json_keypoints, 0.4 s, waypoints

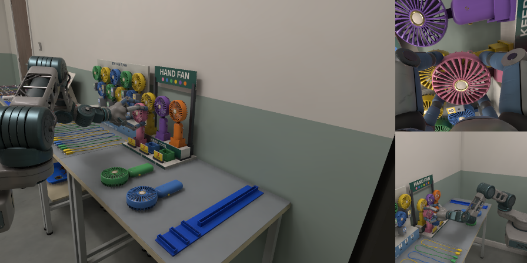R 736 228 181, 100 -1 -7, -3 83 -56, 88, tips 0 -53 157, 53 0 157, 0 54 157, -53 0 157. Base. Camera 91 -762 464, 70 65 -30, 69 -72 7
{"arm": {"points": [616.0, 228.5, 188.7, 737.3, 183.0, 210.8, 734.1, 272.2, 150.9], "thumb": [0.0, -52.8, 156.6], "index": [53.4, 0.0, 157.1], "middle": [0.0, 53.7, 157.3], "ring": [-53.2, 0.0, 157.1]}, "base": [0.0, 0.0, 0.000]}

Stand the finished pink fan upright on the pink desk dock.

{"arm": {"points": [604.2, 228.9, 178.3, 724.3, 189.6, 202.7, 724.2, 266.3, 150.8], "thumb": [0.0, -19.3, 146.2], "index": [2.9, 0.0, 136.4], "middle": [0.0, 2.8, 136.6], "ring": [-2.5, 0.0, 136.5]}}
